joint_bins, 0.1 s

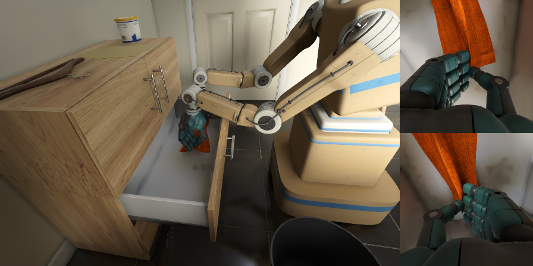R joints 58 3 67 3 -100 28, 695 -116 365, 7 -1 -100, 97 -22 7, 0, tips 0 -18 180, 43 3 183, 14 3 183, -14 3 183, -43 3 183. L joints 57 2 69 3 -100 4, 692 112 365, 8 -1 -100, -98 19 -8, 0, tips 0 17 180, 43 -3 183, 14 -3 183, -14 -3 183, -43 -3 183. Torso joints 112. Camera 469 862 993, 19 -78 -59, -98 -18 -8

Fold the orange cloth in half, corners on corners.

128 128 128 128 128 128 0 128 128 128 128 128 128 128 128 128 128 128 128 128 128 128 128 128 128 128 128 128 0 128 128 128 128 128 128 128 128 128 128 128 128 128 128 128 128
